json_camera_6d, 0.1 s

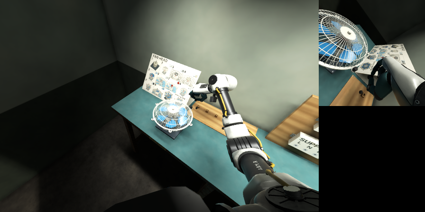R 227 -41 807, 3 53 85, -84 -44 30, 2, tips 18 34 106, 18 57 108, 7 45 63, -10 43 56, -22 42 51. Base. Head -15 46. Camera 708, 0 -69 -72
{"arm": {"position": [0.227, -0.041, 0.807], "rotation": [-0.535, 0.724, -0.436, -0.844, -0.442, 0.303], "gripper": 0.002, "thumb": [0.018, 0.034, 0.106], "index": [0.018, 0.057, 0.108], "middle": [0.007, 0.045, 0.063], "ring": [-0.010, 0.043, 0.056], "little": [-0.022, 0.042, 0.051]}, "base": [0.000, 0.000, 0.000], "head": [-0.262, 0.802]}

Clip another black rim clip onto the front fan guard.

{"arm": {"position": [0.167, -0.059, 0.813], "rotation": [-0.502, 0.741, -0.445, -0.865, -0.428, 0.262], "gripper": 0.000, "thumb": [0.018, 0.039, 0.103], "index": [0.020, 0.051, 0.105], "middle": [0.007, 0.045, 0.063], "ring": [-0.010, 0.043, 0.056], "little": [-0.021, 0.041, 0.051]}, "base": [0.000, 0.000, 0.000], "head": [-0.261, 0.802]}
